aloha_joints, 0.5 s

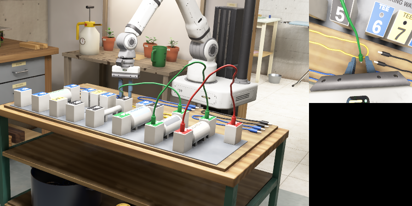R joints 6 29 112 9 35 136, 560 -32 922, 7 8 -99, 52 -85 -3, 28. Torso joints 512. Base. Camera 1876 1263 1424, -73 -63 -28, -66 75 6
[0.103, 0.515, 1.962, 0.151, 0.613, 2.367, 0.25, 0.512, 0.000, 0.000, 0.000]

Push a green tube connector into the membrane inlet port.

[0.082, 0.562, 1.961, 0.071, 0.576, 2.477, 0.25, 0.512, 0.000, 0.000, 0.000]
